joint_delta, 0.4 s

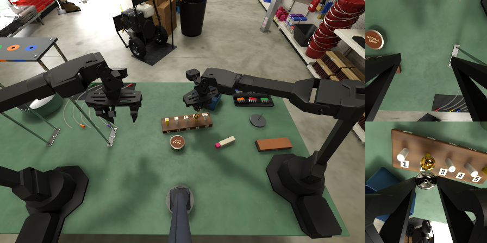R joints 54 18 85 -7 68 33, 357 -100 886, 18 6 -98, -38 92 -2, 27. L joints 60 -2 90 1 95 59, 227 177 997, -5 4 -100, 1 100 4, 66. Camera -88 -4 1418, 57 -3 -82, -6 -100 0

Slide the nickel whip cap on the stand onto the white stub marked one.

R464459607498434496490
